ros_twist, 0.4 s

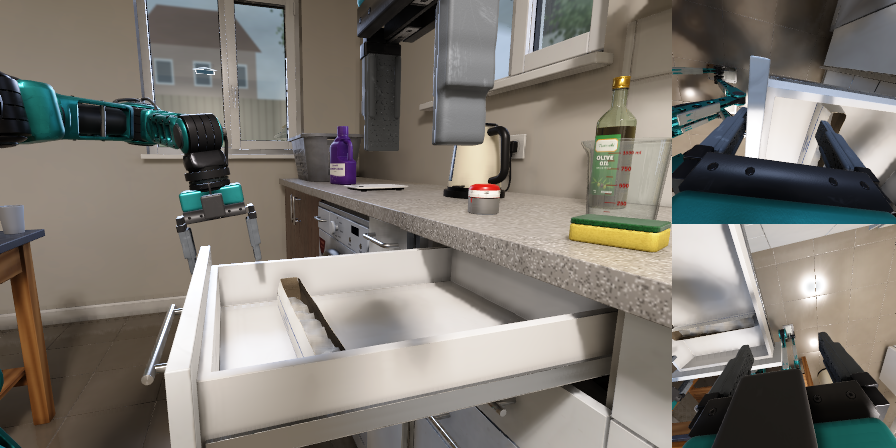R 482 -159 279, 0 0 -100, 0 -100 0, 94. L 350 236 98, 14 1 -99, 99 0 14, 94. Camera 356 -390 257, 29 94 -17, 96 -29 -1

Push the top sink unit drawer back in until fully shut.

right_twist: {linear: {x: 0.000, y: 0.000, z: 0.000}, angular: {x: 0.00, y: 0.00, z: 0.00}}
right_gripper: {position: 0.094}
left_twist: {linear: {x: 0.181, y: 0.002, z: 0.025}, angular: {x: -0.02, y: -0.65, z: 0.00}}
left_gripper: {position: 0.094}
